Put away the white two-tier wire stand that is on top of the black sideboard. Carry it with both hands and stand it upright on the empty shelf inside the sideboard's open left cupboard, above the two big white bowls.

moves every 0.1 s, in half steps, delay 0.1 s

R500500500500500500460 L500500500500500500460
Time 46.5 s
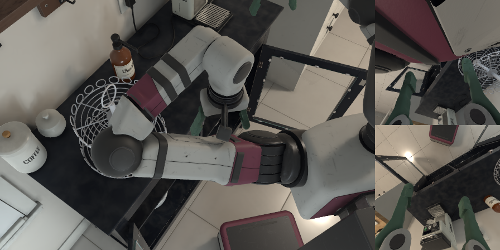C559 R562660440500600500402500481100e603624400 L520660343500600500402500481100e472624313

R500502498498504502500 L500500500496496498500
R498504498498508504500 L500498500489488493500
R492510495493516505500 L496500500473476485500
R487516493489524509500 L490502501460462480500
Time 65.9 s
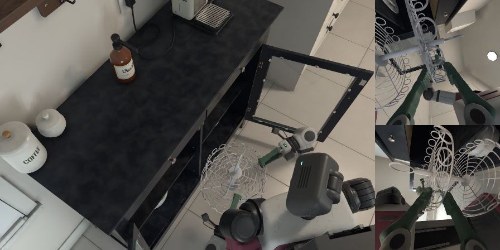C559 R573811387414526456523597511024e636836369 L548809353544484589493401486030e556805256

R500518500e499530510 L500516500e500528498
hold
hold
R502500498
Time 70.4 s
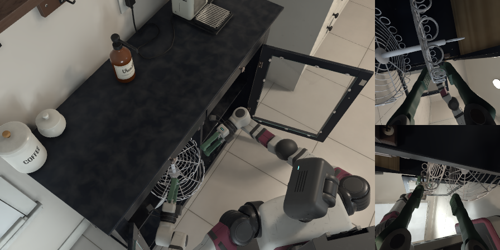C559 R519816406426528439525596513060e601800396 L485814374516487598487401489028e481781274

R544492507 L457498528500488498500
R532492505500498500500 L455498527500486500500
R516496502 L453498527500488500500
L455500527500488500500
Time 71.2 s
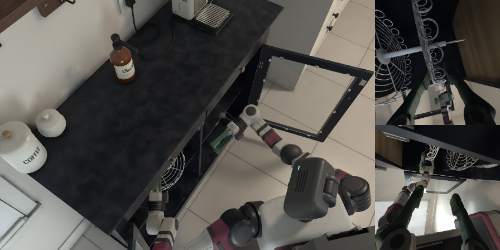C559 R528815408426527439525596513060e606805396 L468816385498487599491401487028e478787280

L489502507
hold
hold
hold
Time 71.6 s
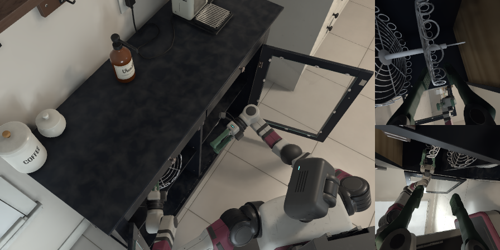C559 R528815408426527439525596513060e606805396 L466816386496488599491401487027e478787281

L492502503
L483504508
L479504512
L481504510
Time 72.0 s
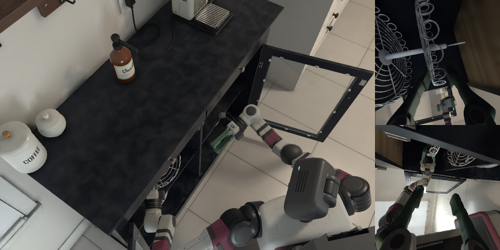C559 R528815408426527439525596513060e606805396 L463816387496488599491401487027e478789282

L487504505
L494504501
hold
hold
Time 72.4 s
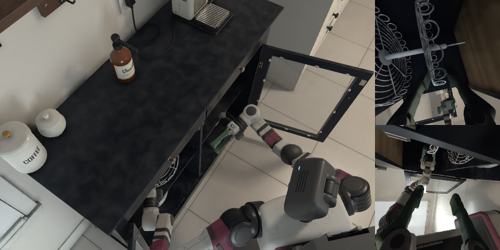C559 R528815408426527439525596513060e606805396 L462816388496488599491401487027e478790283

L498500500506500499500
hold
L500502500
hold
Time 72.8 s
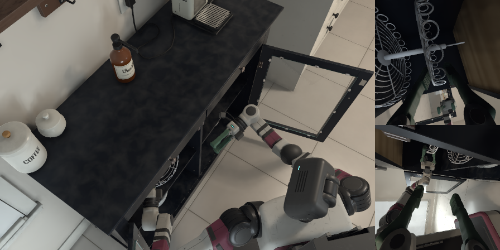C559 R528815408426527439525596513060e606805396 L462816388496486599491401486028e478792282

L500502500496500500536
hold
hold
hold
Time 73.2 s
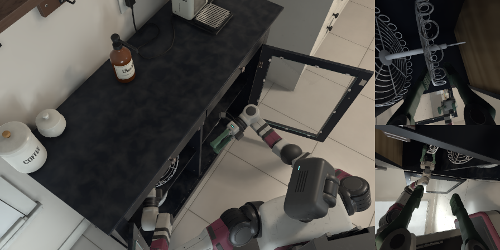C559 R528815408426527439525596513060e606805396 L461816388496488599492401488027e477789283

hold
hold
hold
hold
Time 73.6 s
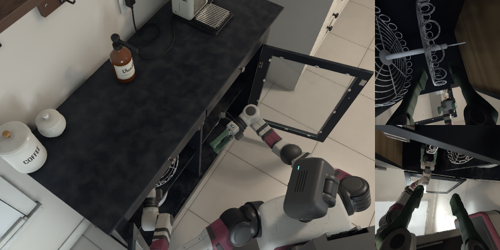C559 R528815408426527439525596513060e606805396 L461816388496488599491401487058e478790283

hold
hold
L502500500
L506500497498502500500
L515502490496504498500
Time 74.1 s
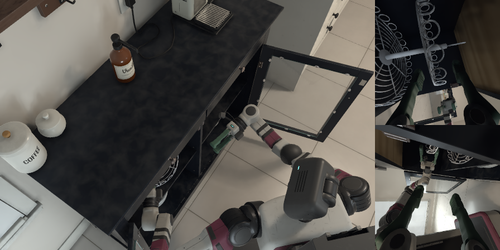C559 R528815408426527439525596513060e606805396 L462816388497488599491401487064e477789283

L530502481496508500500
L545500473500512500500
L560500464500516500500
L571498457500520500500
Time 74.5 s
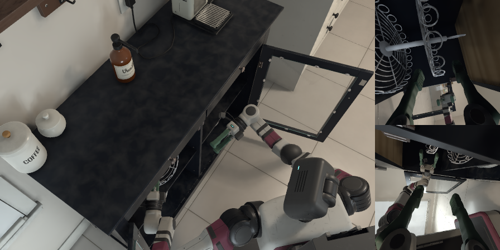C559 R528815408426527439525596513060e606805396 L469817383503489599489401490064e479785279

L569498459500520500500
L558498464500516500500
L543498474500512500500
L528498485502508500500
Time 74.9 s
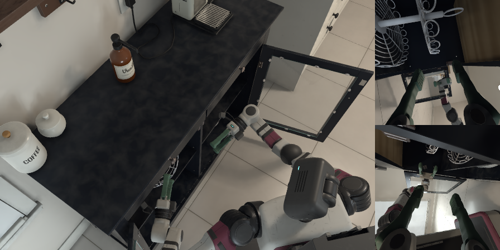C559 R528815408426527439525596513060e606805396 L483817375515490598488401492064e483784272

L513500491
L504498496500502500500
hold
R500500500
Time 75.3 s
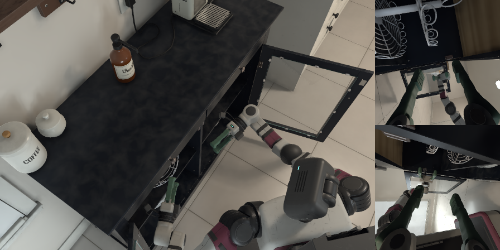C559 R528815408426527439525596513060e606805396 L486817373518490598488401492064e484784271

hold
hold
hold
hold
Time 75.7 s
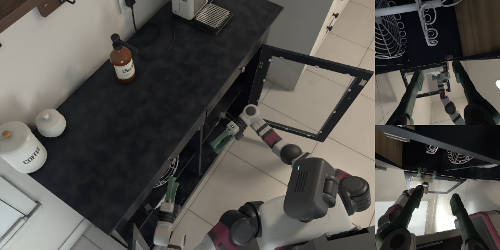C559 R528815408426527439525596513060e606805396 L486817373518490598488401492064e484784271

hold
hold
hold
hold
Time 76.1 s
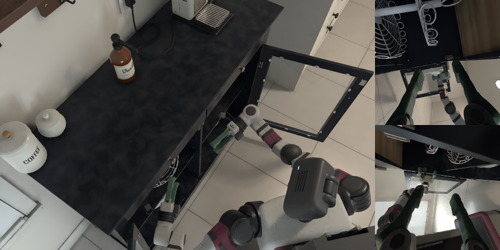C559 R528815408426527439525596513060e606805396 L486817373518489598488401492064e484784271

hold
hold
hold
hold
hold
hold
hold
hold
L500500500
done
